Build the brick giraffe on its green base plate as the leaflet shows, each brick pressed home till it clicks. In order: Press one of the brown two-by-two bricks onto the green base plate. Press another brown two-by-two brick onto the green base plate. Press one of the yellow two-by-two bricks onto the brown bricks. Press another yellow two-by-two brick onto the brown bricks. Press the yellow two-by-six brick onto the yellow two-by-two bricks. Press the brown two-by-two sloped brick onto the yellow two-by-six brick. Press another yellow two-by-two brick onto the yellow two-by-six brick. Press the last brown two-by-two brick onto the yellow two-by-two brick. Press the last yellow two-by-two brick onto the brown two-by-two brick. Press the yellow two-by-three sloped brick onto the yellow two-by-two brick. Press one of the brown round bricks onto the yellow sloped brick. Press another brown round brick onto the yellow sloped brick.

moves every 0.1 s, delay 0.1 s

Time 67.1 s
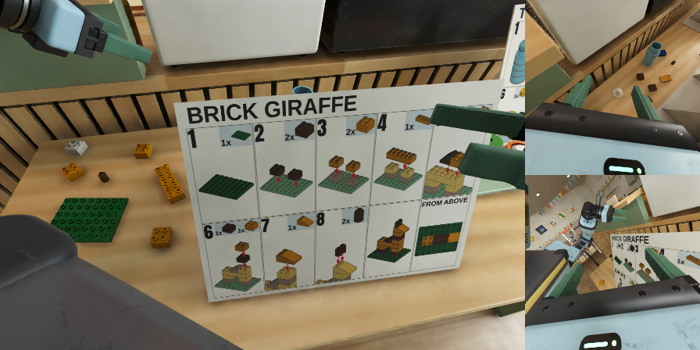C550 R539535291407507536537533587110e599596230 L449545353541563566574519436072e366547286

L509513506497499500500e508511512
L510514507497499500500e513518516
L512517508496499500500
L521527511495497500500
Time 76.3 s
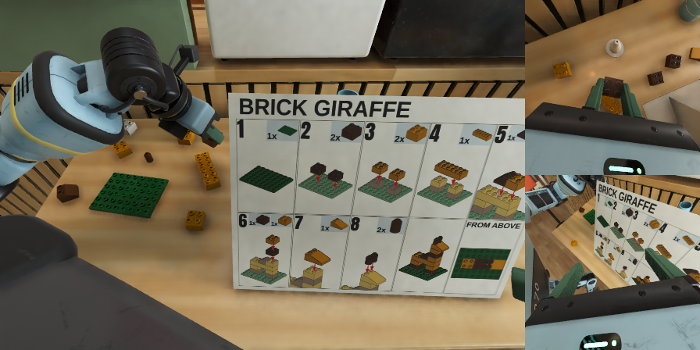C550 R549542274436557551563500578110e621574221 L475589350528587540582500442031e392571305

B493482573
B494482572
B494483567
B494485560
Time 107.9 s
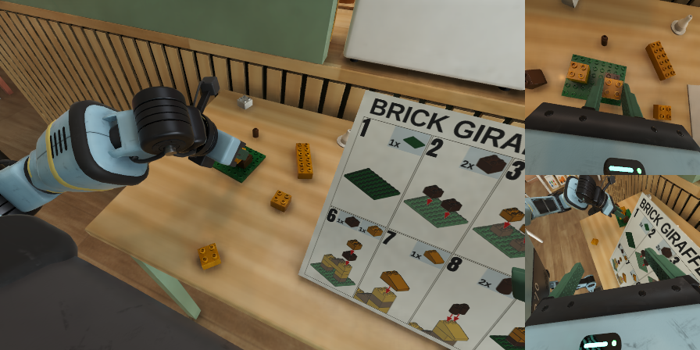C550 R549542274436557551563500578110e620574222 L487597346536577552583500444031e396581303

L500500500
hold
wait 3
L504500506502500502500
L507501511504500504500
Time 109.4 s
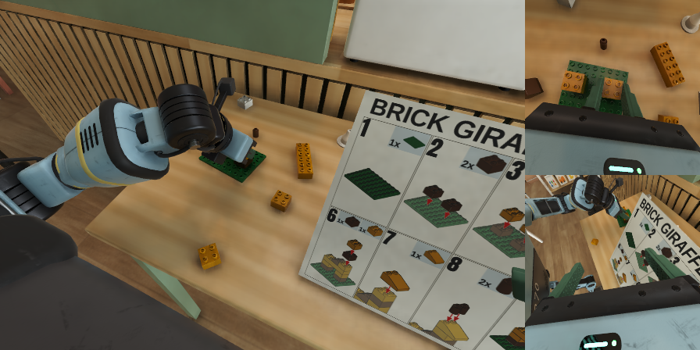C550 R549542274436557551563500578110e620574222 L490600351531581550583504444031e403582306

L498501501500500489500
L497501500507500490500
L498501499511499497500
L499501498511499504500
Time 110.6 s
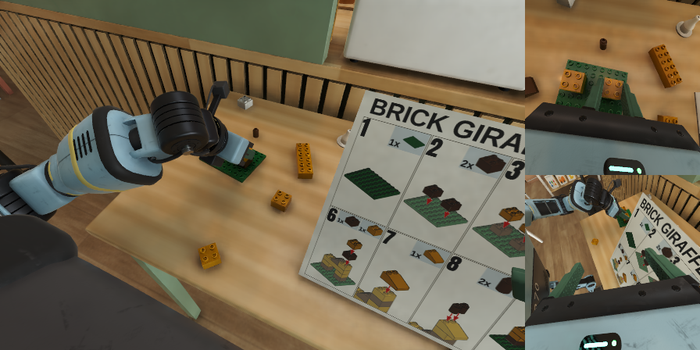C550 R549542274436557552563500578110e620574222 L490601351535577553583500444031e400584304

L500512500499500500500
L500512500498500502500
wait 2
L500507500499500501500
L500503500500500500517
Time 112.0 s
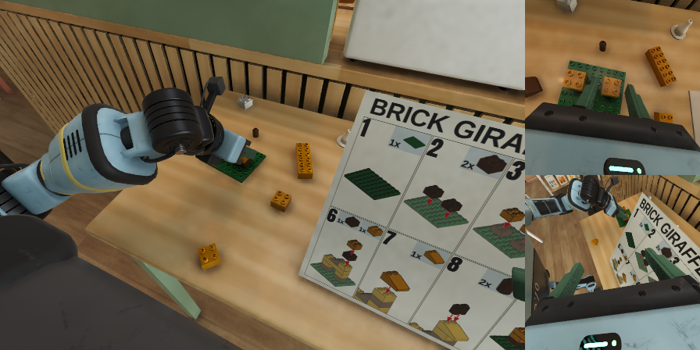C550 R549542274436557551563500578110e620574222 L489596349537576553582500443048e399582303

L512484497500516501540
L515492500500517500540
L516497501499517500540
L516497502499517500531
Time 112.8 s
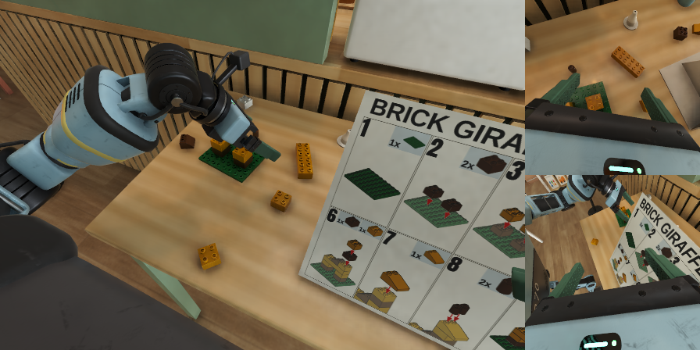C550 R549542274436557551563500578110e620574222 L501588348556577529545501411110e403577309

L517499502500517501500
L518498502500516501500
L520498502500516501500
L522501503499516501500
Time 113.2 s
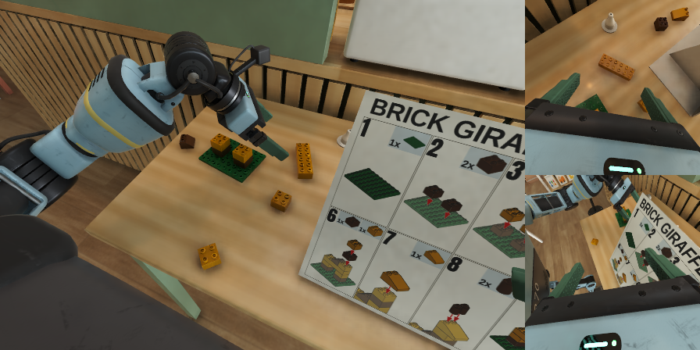C550 R549542274436557551563500578110e620574222 L508588349561578514521501402110e410576313

L526513503500514500500
L528523502500511500500
L518517501
hold
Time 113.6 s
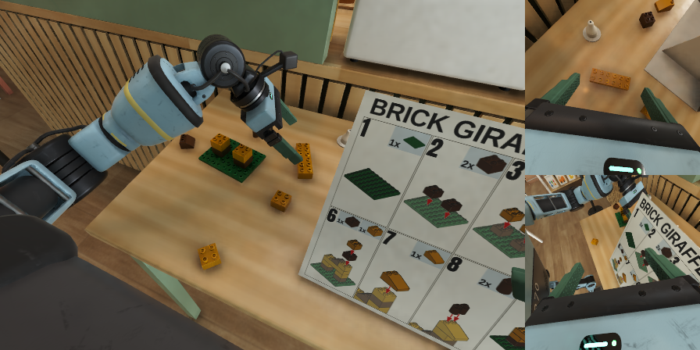C550 R549542274436557551563500578110e620574222 L519593350562578499499500400110e422577315

L499500500501500500500
hold
hold
hold
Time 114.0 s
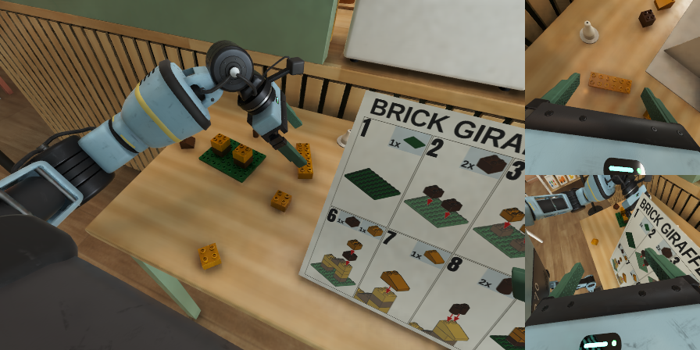C550 R549542274436557551563500578110e620574222 L521594350562578499498501400110e423578315

L505512501499500500500
L510524501
L510524500
L506516500
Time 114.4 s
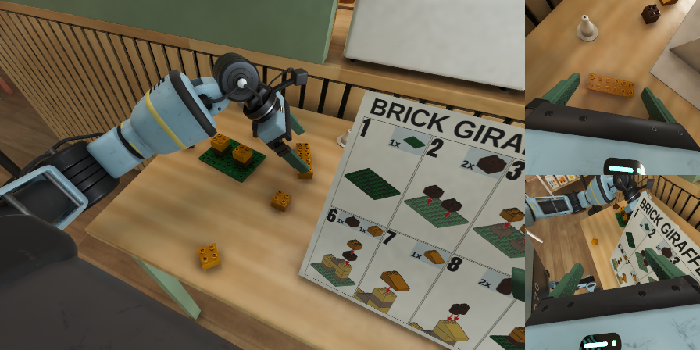C550 R549542274436557551563500578110e620574221 L523601350562578498498500400110e425580315

L504511500
L503509500
L503509500
L502508500
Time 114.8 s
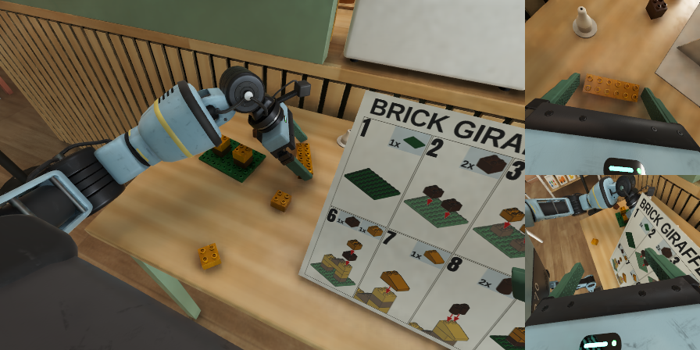C550 R549542274436557551563500578110e620574222 L525605350562578498498500400110e426582314

L501505500
hold
hold
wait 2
L500500501500501500460
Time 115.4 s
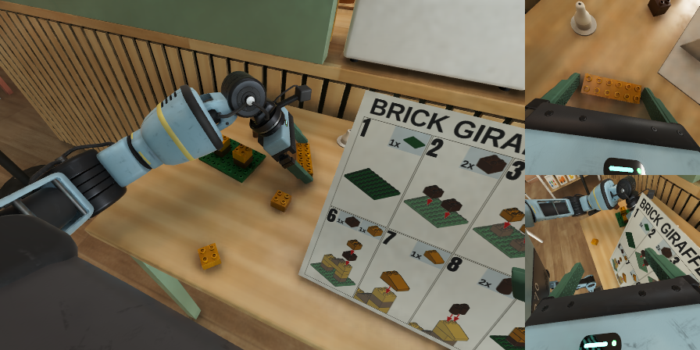C550 R549542274436557551563500578110e620574222 L526607350562578498498500400110e427583313

L500500501500501500460
L500500500500500500460
L500500499500500500460
L500500500500500500490
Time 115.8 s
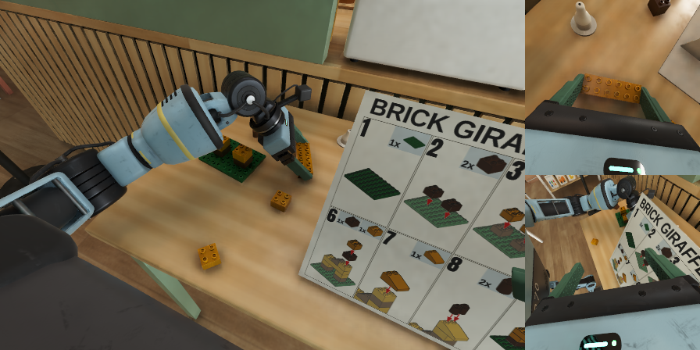C550 R549542274436557551563500578110e620574222 L526607350562578498497500400095e427583313

L500500500500500500490
L499492500500499500490
L495478500500498500500
L488468500500494500500
L480466500500487500500
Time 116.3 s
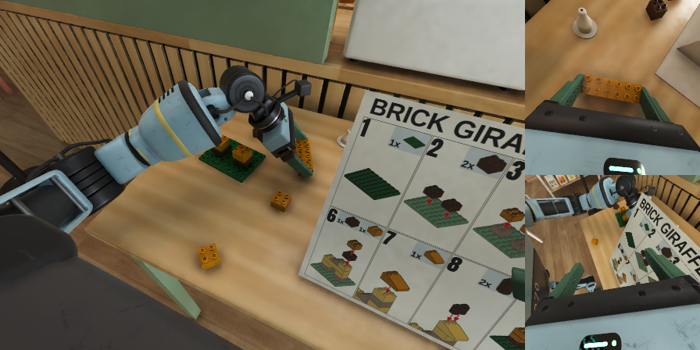C550 R549542274436557551563500578110e620574221 L525603350562578499499500400095e426581314

L476469499500483500500
L474474499499482500500
L474480499499482500500
L474485499500482500500
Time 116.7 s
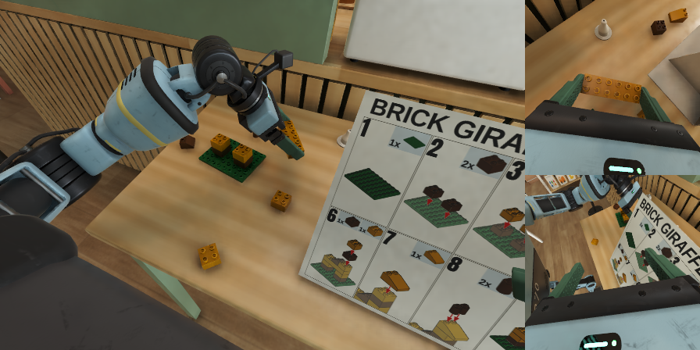C550 R549542274436557551563500578110e620574222 L515589350561578513522500402095e417577314

L474487499500481500500
L474489498500481500500
L473491498500481500500
L471494498500481500500
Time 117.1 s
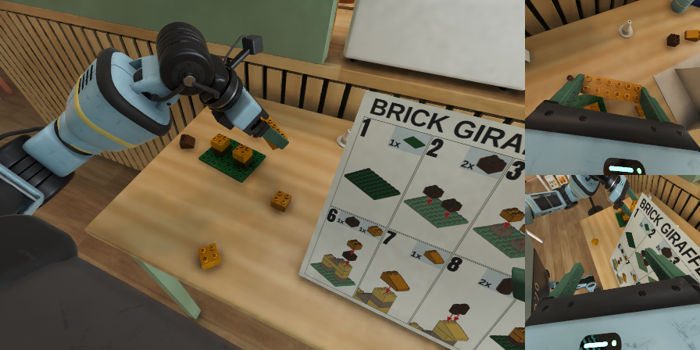C550 R549542274436557551563500578110e620574222 L503583350555578530549500413095e407575312

L468496498500482500500
L465500498500482500500
L465508498500482500500
L468520499500485500500
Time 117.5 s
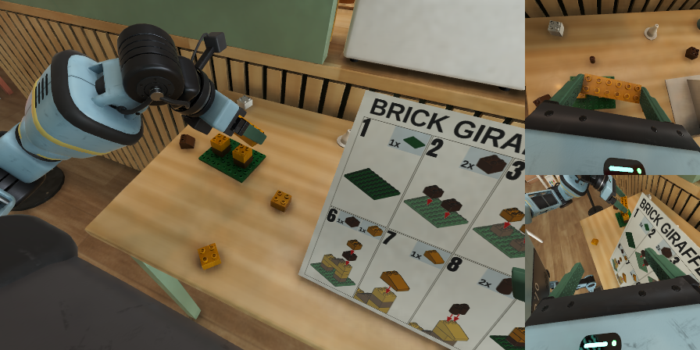C550 R549542274436557551563500578110e620574222 L489581349544578545572500430095e398573308

L477525502500490501500
L490522504500495501500
L498516503
hold
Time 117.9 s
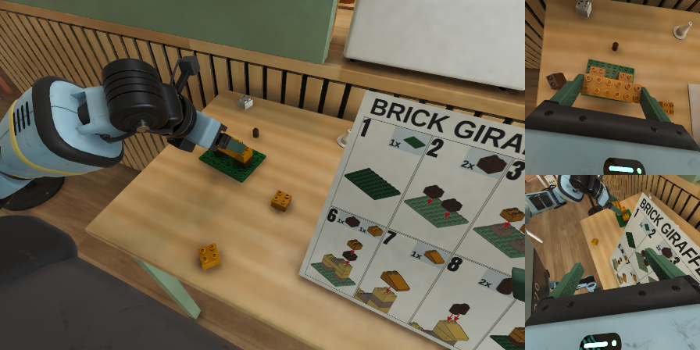C550 R549542274436557551563500578110e621574222 L479591349535578551582500443095e390574302

L500501500500500500500
hold
hold
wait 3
L506501508501499500500
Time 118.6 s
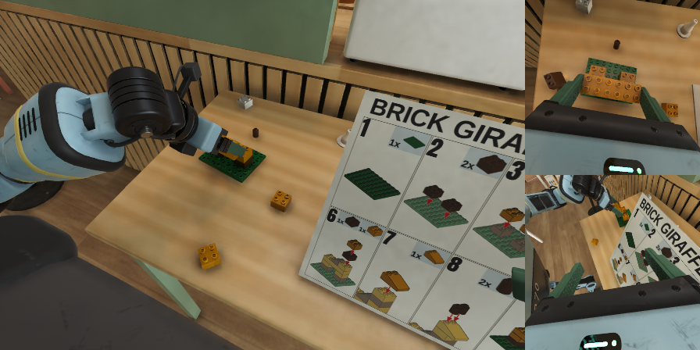C550 R549542274436557551563500578110e620574222 L479592349535578551582500443095e390575302

L511502516502499501500
L511503515502499501500
L507503509502499501500
L503504504
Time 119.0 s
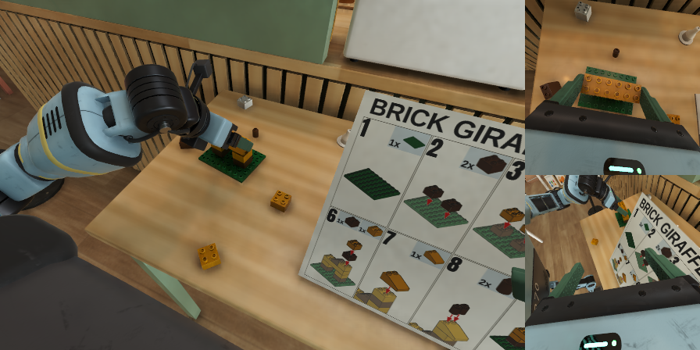C550 R549542274436557551563500578110e620574221 L483593355534577554583502444095e394577304

L501507502
L501506501496500502500
L501503500492500503500
L501502501493500501500
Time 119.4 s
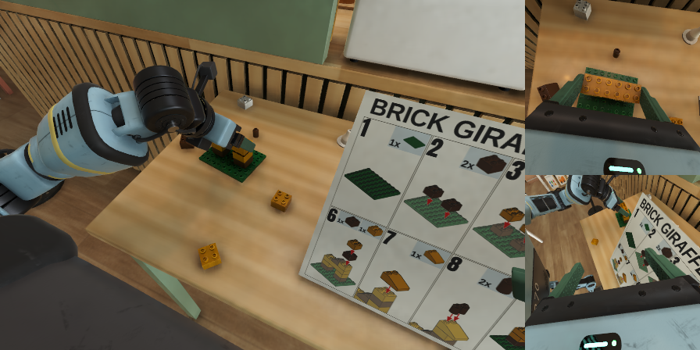C550 R549542274436557551563500578110e620574222 L484595356532580551583502444095e397578305

L500502502496500497500
L499501501501500494500
L498502500506500493500
L498503499508499495500
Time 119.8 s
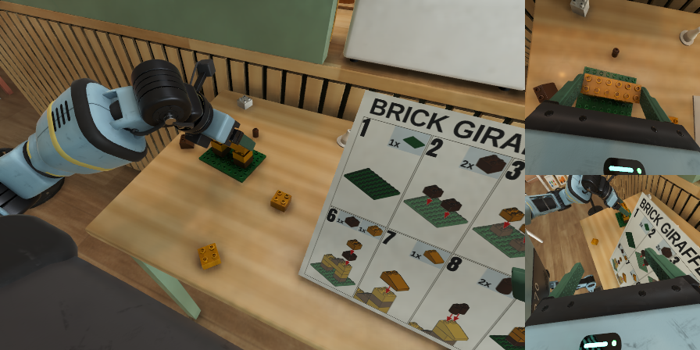C550 R549542274436557551563500578110e620574222 L484595356536579550583497444095e396578305

L498504499507499499500
L499504499501500503500
L500504499496500505500
L501506499495500504500
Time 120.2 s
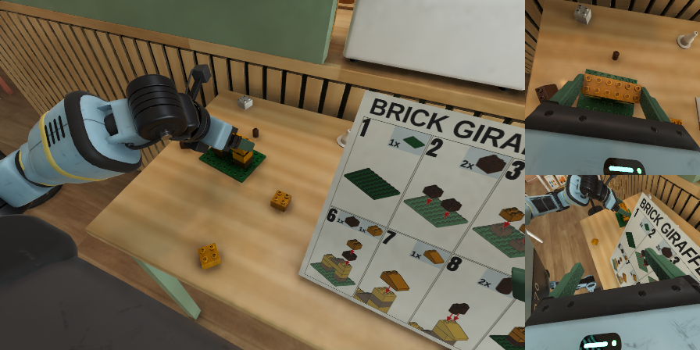C550 R549542274436557551563500578110e620574222 L483595356536575555583501445095e394579303

L501508500496500502500
L501513500497500501500
L500517500497500501500
L500520500
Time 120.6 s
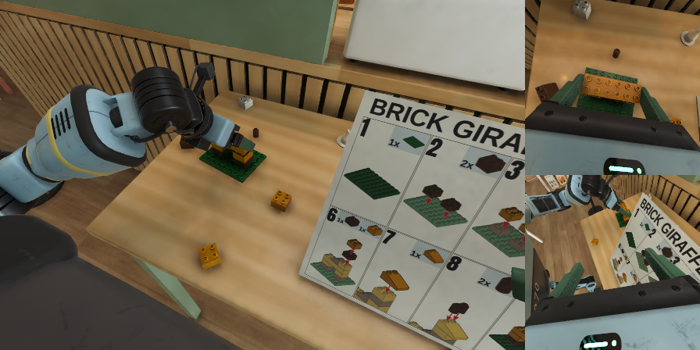C550 R549542274436557552563500578110e620574222 L484595356535578552583500445095e396579305

L500521500498500501500
L500521500
L500521500496500502500
hold
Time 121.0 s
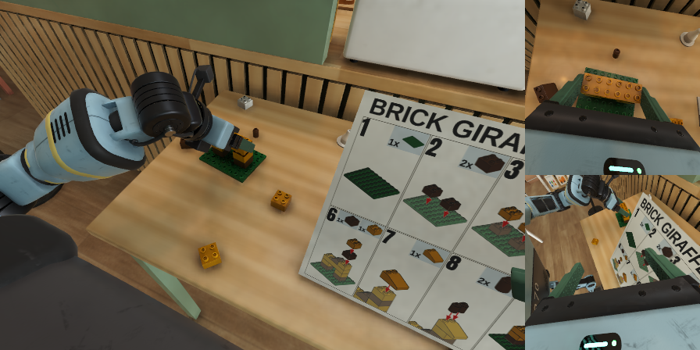C550 R549542274436557552563500578110e620574222 L483596356535577553583500445095e395579304

hold
L500510500496500500500
L500503500496501498500
L500501500500501496500
L500502499505500497500e491499494
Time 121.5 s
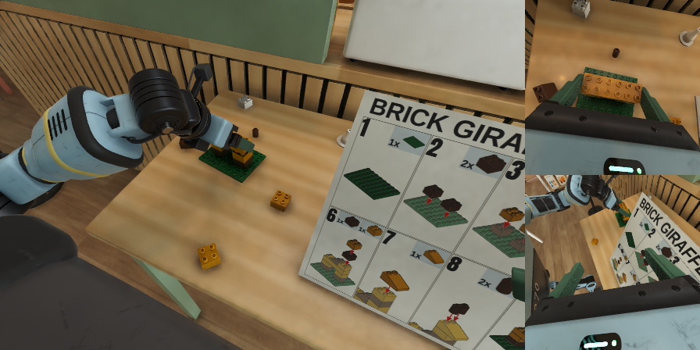C550 R549542274436557551563500578110e620574221 L483596356537577552583498444095e394579303

L499502498505500501500
L500502498501499505500
L501502500496499507500
L502502501492500506500
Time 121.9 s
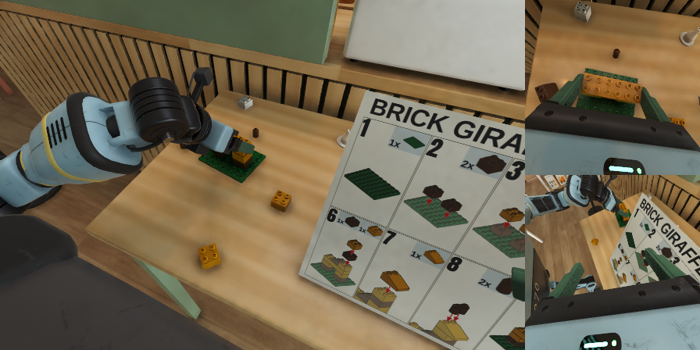C550 R549542274436557551563500578110e620574222 L483596355534576555583503445095e394578303

L502502501491500503500
L502502502494500499500
L500502502500500495500
L499502501504500494500
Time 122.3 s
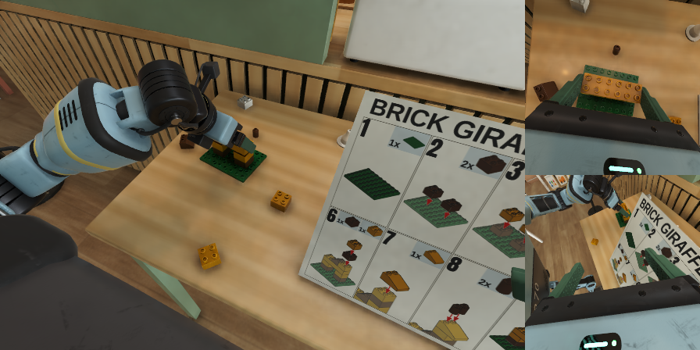C550 R549542274436557551563500578110e620574222 L484596356532582548583499444095e398578306

L498503500504500497500
L499506499502500500500
L500512499500500501500
L500517500499500502500
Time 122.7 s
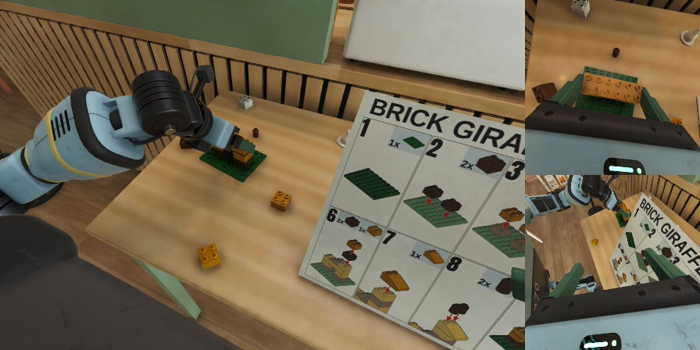C550 R549542274436557551563500578110e620574222 L484597356536577552583499444095e395579304

L499520500497500503500
L499521500496500503500
hold
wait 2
L499522500495500503500
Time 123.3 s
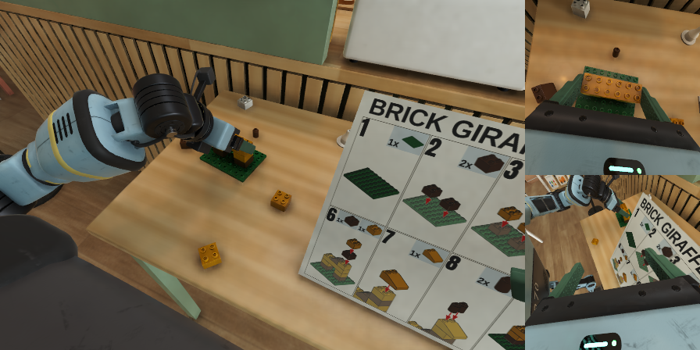C550 R549542274436557552563500578110e620575222 L484597356536577553583500444095e395579304

L499524500
L500524500495500502500
L500524500496500501500
L500524500497500502500
L499524500498500503500
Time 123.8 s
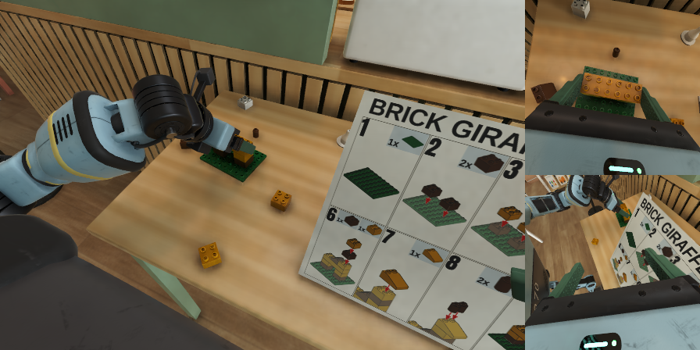C550 R549542274436557552563500578110e620575222 L484597357536577553583500444095e395579304

L499524500497500503500
L499524500495500503500
hold
L500523500
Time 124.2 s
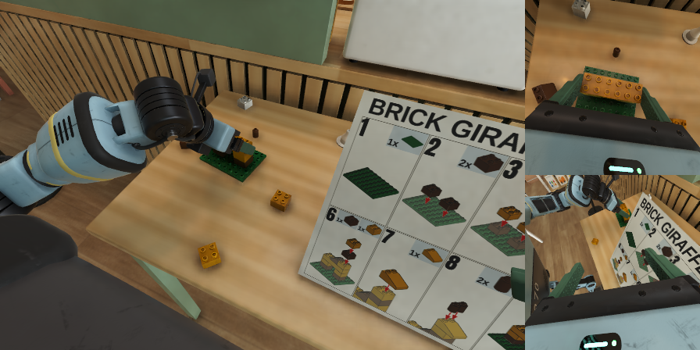C550 R549542274436557552563500578110e620575222 L484598357535577554583502444095e395579304

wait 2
L500513500497500500500
L500505500499500500515
L500503500500500500500
hold
